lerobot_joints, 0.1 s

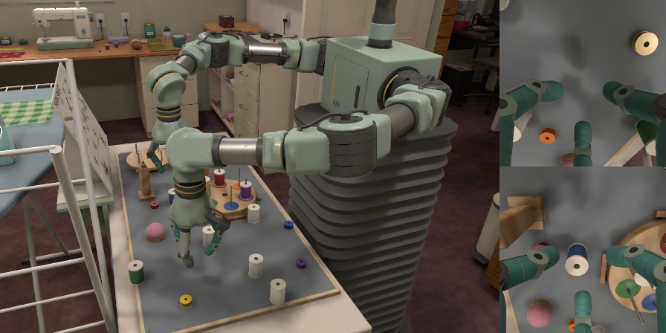R joints 96 13 -100 71 -113 102 54, 581 -54 105, -1 0 -100, -88 48 0, 50, tips 0 -33 146, 29 16 146, -29 17 146. L joints 95 34 -104 74 -112 96 68, 596 252 73, 0 0 -100, 52 85 0, 43, tips 0 30 147, 26 -14 147, -25 -15 146. Torso joints 369. Base. Camera 723 910 638, -31 -82 -48, -94 34 2
{"right_j1.pos": 96.3, "right_j2.pos": 13.2, "right_j3.pos": -99.5, "right_j4.pos": 71.5, "right_j5.pos": -113.1, "right_j6.pos": 101.7, "right_j7.pos": 54.5, "right_grip.pos": 35, "right_thumb_x.pos": 0.0, "right_thumb_y.pos": -33.1, "right_thumb_z.pos": 146.3, "right_index_x.pos": 28.5, "right_index_y.pos": 16.3, "right_index_z.pos": 146.1, "right_middle_x.pos": -28.6, "right_middle_y.pos": 16.7, "right_middle_z.pos": 146.0, "left_j1.pos": 95.2, "left_j2.pos": 34.4, "left_j3.pos": -104.0, "left_j4.pos": 74.0, "left_j5.pos": -112.1, "left_j6.pos": 96.5, "left_j7.pos": 68.0, "left_grip.pos": 30, "left_thumb_x.pos": 0.0, "left_thumb_y.pos": 29.6, "left_thumb_z.pos": 146.7, "left_index_x.pos": 25.6, "left_index_y.pos": -14.3, "left_index_z.pos": 146.8, "left_middle_x.pos": -25.4, "left_middle_y.pos": -14.6, "left_middle_z.pos": 146.3, "t1.pos": 368.7, "forward.pos": 0.0, "left.pos": 0.0, "turn_left.pos": 0.0}

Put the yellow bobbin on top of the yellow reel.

{"right_j1.pos": 94.6, "right_j2.pos": 9.3, "right_j3.pos": -100.1, "right_j4.pos": 66.8, "right_j5.pos": -113.1, "right_j6.pos": 100.1, "right_j7.pos": 50.6, "right_grip.pos": 35, "right_thumb_x.pos": 0.0, "right_thumb_y.pos": -33.1, "right_thumb_z.pos": 146.3, "right_index_x.pos": 27.8, "right_index_y.pos": 15.8, "right_index_z.pos": 146.1, "right_middle_x.pos": -27.8, "right_middle_y.pos": 16.2, "right_middle_z.pos": 146.0, "left_j1.pos": 93.4, "left_j2.pos": 34.7, "left_j3.pos": -104.9, "left_j4.pos": 61.9, "left_j5.pos": -110.1, "left_j6.pos": 95.2, "left_j7.pos": 55.1, "left_grip.pos": 30, "left_thumb_x.pos": 0.0, "left_thumb_y.pos": 29.8, "left_thumb_z.pos": 146.7, "left_index_x.pos": 25.5, "left_index_y.pos": -14.3, "left_index_z.pos": 146.7, "left_middle_x.pos": -24.9, "left_middle_y.pos": -14.3, "left_middle_z.pos": 146.2, "t1.pos": 368.6, "forward.pos": -0.1, "left.pos": 0.0, "turn_left.pos": 0.0}
